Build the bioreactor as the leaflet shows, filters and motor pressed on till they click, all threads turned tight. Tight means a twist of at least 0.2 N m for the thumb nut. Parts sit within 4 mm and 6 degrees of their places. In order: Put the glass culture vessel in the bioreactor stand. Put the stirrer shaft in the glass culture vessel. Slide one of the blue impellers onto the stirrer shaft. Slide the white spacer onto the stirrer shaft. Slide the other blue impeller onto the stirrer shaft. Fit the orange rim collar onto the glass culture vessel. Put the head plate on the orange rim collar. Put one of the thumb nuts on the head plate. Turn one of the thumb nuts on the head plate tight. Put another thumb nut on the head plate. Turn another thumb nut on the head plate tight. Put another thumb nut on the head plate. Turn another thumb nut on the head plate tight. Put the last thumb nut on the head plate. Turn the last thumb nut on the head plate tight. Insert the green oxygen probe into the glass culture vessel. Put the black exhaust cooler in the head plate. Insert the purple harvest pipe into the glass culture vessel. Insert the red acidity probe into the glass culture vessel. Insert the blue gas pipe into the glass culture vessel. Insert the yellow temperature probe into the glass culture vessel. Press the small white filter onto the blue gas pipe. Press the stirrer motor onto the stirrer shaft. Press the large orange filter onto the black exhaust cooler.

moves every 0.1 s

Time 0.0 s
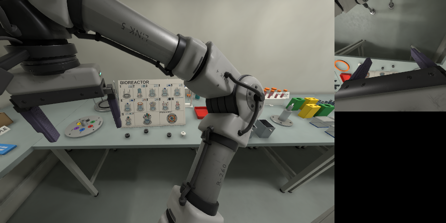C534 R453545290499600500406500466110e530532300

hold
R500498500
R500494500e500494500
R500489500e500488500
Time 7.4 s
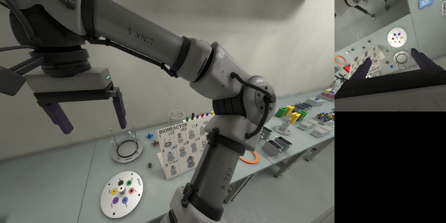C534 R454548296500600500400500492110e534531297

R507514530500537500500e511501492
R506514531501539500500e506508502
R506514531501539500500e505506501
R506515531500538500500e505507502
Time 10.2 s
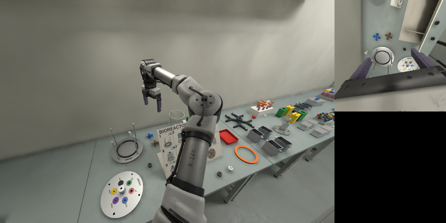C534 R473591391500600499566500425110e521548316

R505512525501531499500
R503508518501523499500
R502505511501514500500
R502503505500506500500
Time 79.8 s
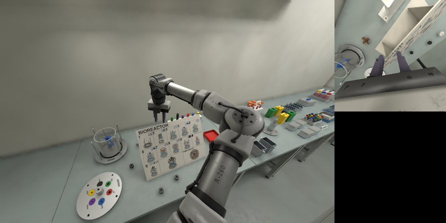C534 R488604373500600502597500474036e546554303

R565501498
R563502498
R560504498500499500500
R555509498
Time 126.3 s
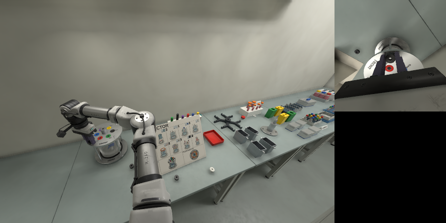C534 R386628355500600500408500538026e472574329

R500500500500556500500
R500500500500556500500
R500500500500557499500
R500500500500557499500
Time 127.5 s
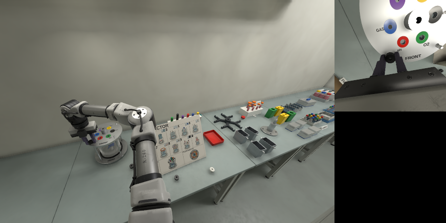C534 R386628355499600499597501524026e471569328

R500501500501556499500
R500501500500556499500
R500501500500557499500
R500501500500557499500
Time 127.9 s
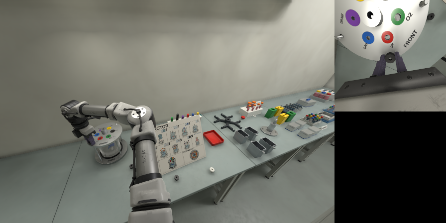C534 R386629355499600500583500444026e471568328

R501501500500556499500
R501501500500556499500
R501501500500554499510
R501501500500541499509
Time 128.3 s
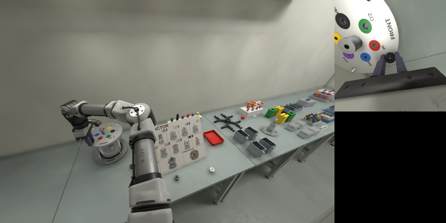C534 R386629355499600500518500402026e471565327

R501501500500525499500
R501501500500505499500
R501501500500487499500
R499499500500466500500
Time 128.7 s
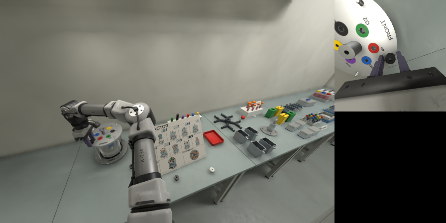C534 R386629355500600500520500402035e471564327

R499499500500451500500
R500500501500445500500
R500500500499444500500
R500500500499444500500
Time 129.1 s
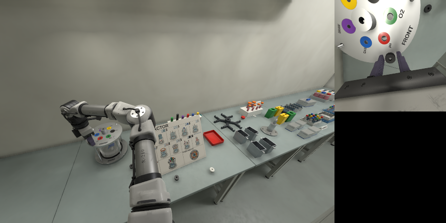C534 R386629355500600500585500447035e471567327

R500500500500444500500
R500500500500444501500
R500500500499444501500
R500500500499443500500
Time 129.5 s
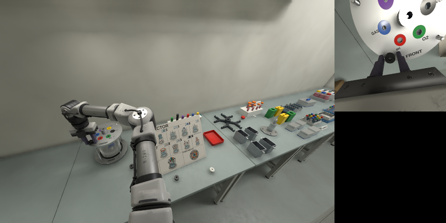C534 R386629355499600499596501527035e472569328

R500500500500443500500
R500500500500444500500
R500500500500444500500
R499500500499444501500
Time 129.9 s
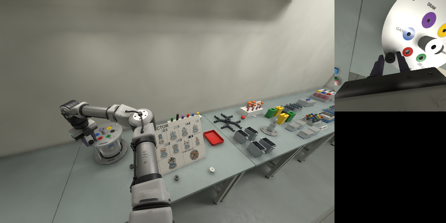C534 R386629355500600500544500590035e471571328

R500500500499444500500
R501500500500444500500
R500500500500443500500
R500500500499443500500
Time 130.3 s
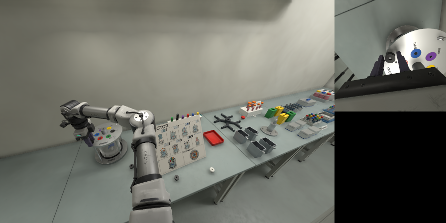C534 R386629355500600500463500593035e472573328

R499500500499444500500
R500500500500444501500
R500500500500444501500
R500500500499444500500
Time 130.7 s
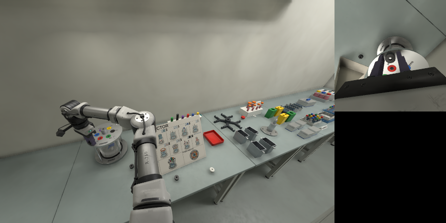C534 R386629355500600500406500535035e472575329

R500500500499444500500
R500500500500443500500
R500500500500443500500
R500500500500444500500
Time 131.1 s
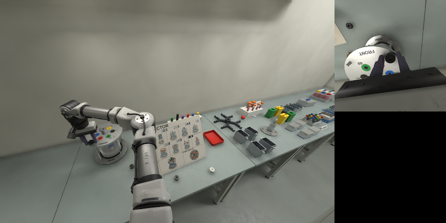C534 R386629355500600500411500453035e472576329

R500500500500447500486
R500500500500459500500
R500500500499474500500
R500500500500488500500
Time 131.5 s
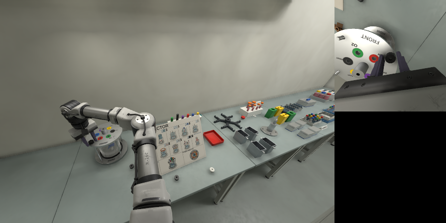C534 R386629355500600500447500415027e472576329

R500500500500496500500
hold
hold
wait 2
R500500500500508500500
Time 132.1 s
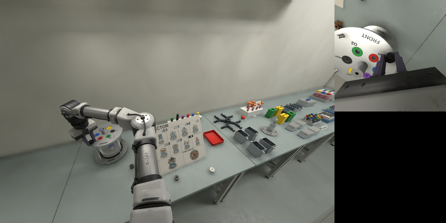C534 R386629355500600500448500415025e472576329

R500500500500518500500
R500500500500534500500
R500500500500548500500
R500500500501555500500e501501500
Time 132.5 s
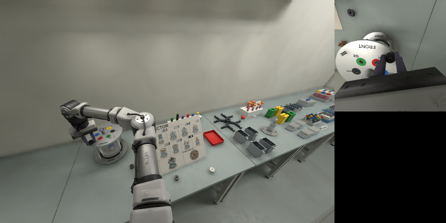C534 R386629355500600500415499447025e472576329

R500500500501557499500
R500500500500557499500
R500500500500556500500
R500500500500556500500
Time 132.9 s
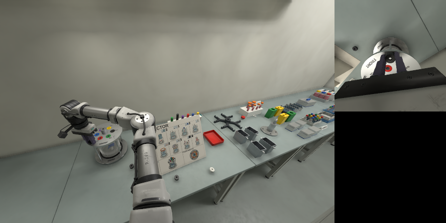C534 R386629355500600500404500528025e472575329

R500500500500556500500
R500500500501556499500
R500500500501557499500
R500500500500557500500
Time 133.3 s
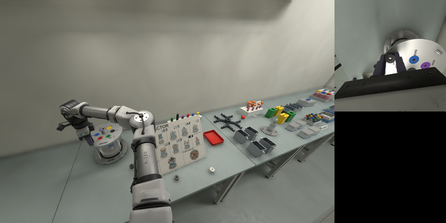C534 R386629355500600500457501590025e471574329

R500500500500556500500
R500501500501556500500
R500501500501556500500
R500501501501556500500
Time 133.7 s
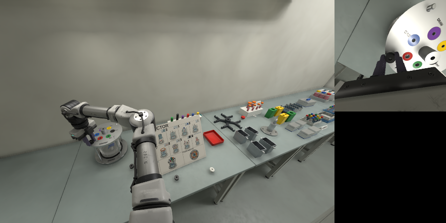C534 R386629355499600500538501593025e472572328

R500501501500557499500
R501501501500557499500
R500501501501556499500
R501501501501556499500
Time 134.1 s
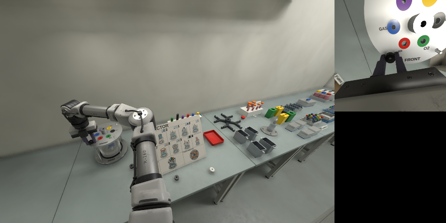C534 R386629355499600499594501534025e472570328

R501501501501557499500
R501501501501557499500
R501501501501556499500
R501501501500556499500
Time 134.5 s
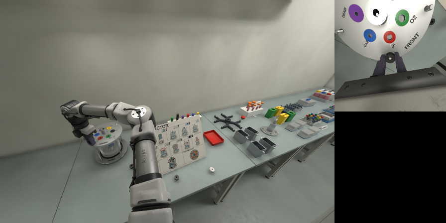C534 R386629356499600500588500453025e471567327

R501501501500557499500
R501501501500557499500
R501501501501554499510
R501501501501541499500
